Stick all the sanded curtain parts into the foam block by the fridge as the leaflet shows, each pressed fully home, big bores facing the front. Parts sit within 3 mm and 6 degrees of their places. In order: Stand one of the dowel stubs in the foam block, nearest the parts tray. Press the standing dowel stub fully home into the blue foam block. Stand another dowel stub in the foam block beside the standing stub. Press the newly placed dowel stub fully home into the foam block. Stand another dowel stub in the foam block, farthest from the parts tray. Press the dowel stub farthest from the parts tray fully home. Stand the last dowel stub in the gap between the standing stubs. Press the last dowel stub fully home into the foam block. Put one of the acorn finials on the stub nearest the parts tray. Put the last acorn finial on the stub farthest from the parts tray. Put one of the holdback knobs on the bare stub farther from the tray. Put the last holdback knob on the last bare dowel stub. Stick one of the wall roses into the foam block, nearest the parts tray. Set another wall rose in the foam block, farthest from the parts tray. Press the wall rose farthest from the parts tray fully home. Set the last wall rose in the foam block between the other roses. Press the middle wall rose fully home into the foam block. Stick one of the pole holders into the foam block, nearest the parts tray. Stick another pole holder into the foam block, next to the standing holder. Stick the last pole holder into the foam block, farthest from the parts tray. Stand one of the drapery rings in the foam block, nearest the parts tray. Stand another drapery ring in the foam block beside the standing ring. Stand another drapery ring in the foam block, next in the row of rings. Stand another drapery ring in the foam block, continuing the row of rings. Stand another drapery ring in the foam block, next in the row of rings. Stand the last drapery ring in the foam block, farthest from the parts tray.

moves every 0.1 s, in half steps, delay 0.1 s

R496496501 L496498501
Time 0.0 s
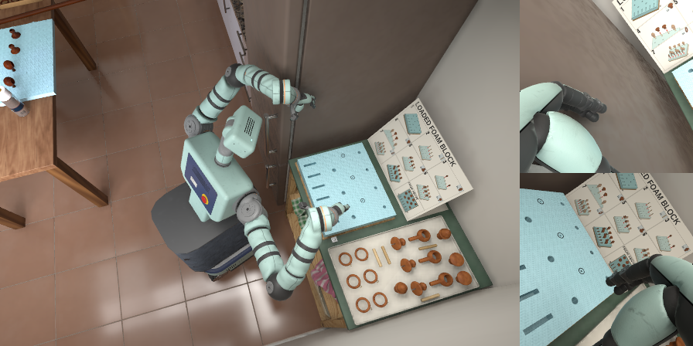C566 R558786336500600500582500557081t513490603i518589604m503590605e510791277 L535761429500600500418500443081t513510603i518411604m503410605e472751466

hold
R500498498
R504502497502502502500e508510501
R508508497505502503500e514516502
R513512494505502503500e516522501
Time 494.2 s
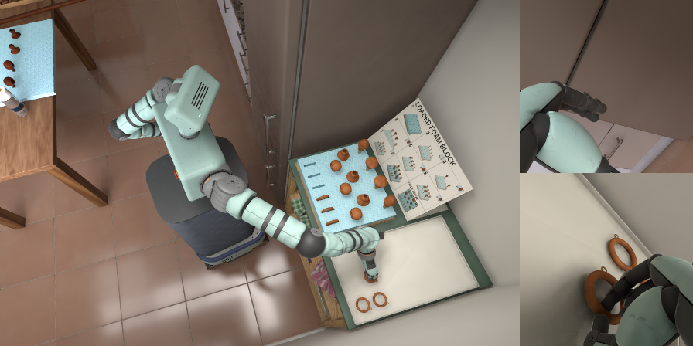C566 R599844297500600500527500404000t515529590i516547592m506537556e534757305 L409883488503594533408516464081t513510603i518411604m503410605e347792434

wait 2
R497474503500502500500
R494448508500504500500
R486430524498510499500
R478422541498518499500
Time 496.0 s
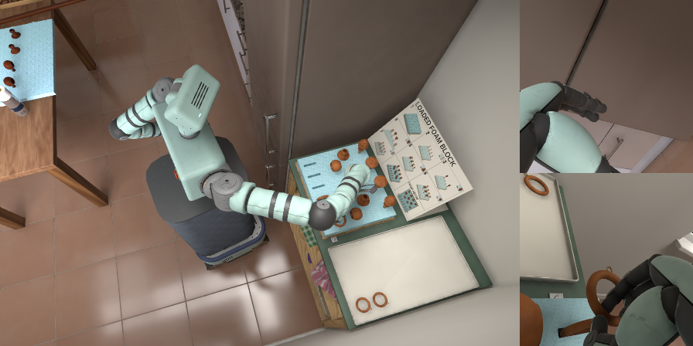C566 R571819349498600492447492415000t515529591i516547591m506537556e542745324 L409883488503594533408516464081t513510603i518411604m503410605e347792434

R449502590497542505500
R451502589497542505500
R451506589499542502500
R451510589501542502500
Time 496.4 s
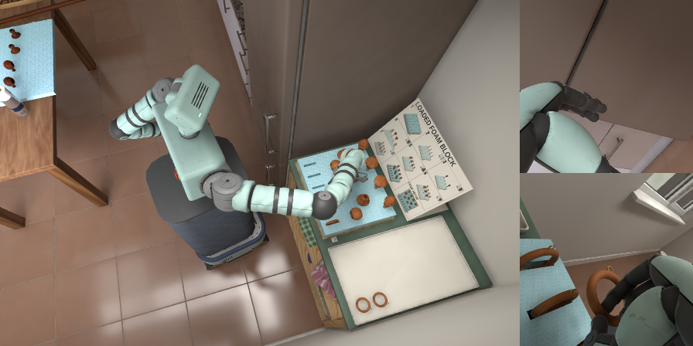C566 R561820368493599491424489436000t515529591i516547591m506537556e544751334 L409883488503594533408516464081t513510603i518411604m503410605e347792434

R456518582499538504500
R461524570499534504500
R473530546501524502500
R485532523502512501500
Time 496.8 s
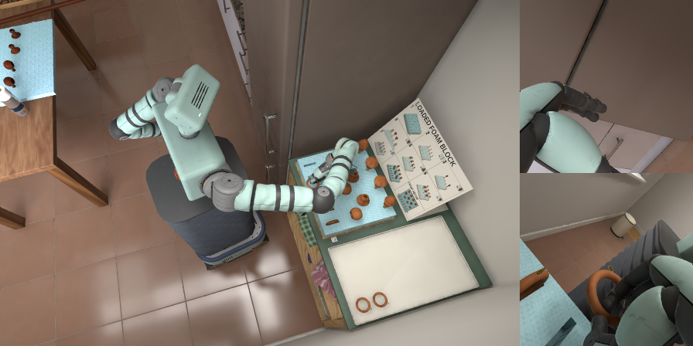C566 R551824386489599492409487461000t515529591i516547591m506537556e544761342 L409883488503594533408516464081t513510603i518411604m503410605e347792434

R494520508
hold
hold
hold
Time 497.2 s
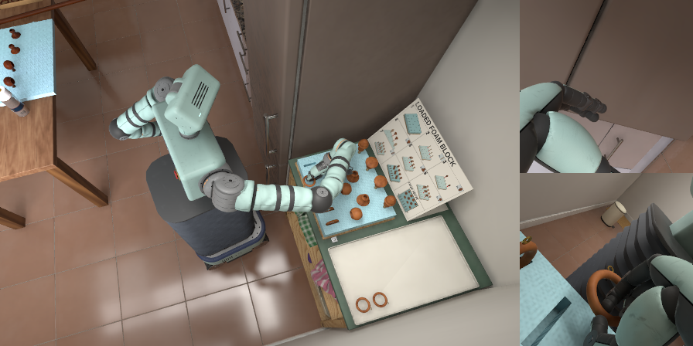C566 R550829389488599493407486465000t515529591i516547591m506537556e544766344 L409883488503594533408516464081t513510603i518411604m503410605e347792434

hold
hold
R498498499
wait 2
R499512498503494489500
R499524498509490479500
R499526498508490483500
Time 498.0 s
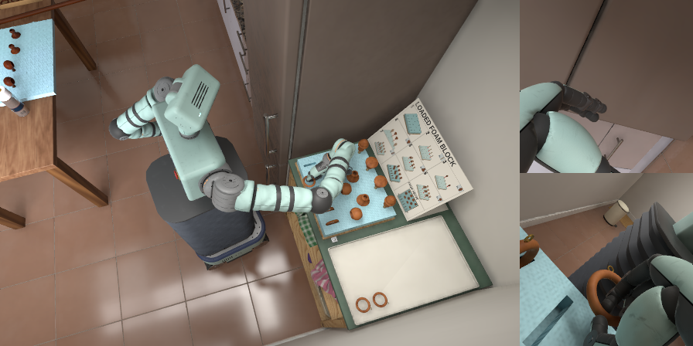C566 R550830389492599494408490463000t515529591i516547591m506537556e544766343 L409883488503594533408516464081t513510603i518411604m503410605e347792434

R499524498504494491500
R498512501503498495500
hold
hold
